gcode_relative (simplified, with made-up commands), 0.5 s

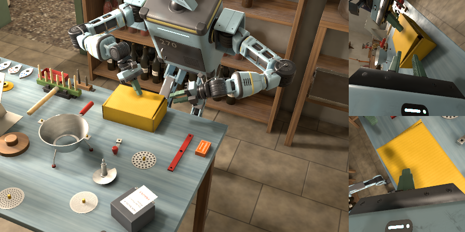R 467 -20 110, 14 56 -82, 97 -26 -1, 0. L 453 153 132, 25 -87 -42, -35 33 -88, 30. Base. Camera 1820 774 1265, -70 -32 -64, -44 89 5

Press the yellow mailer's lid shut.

T1 G91 G1 X-19.8 Y5.0 Z-21.7
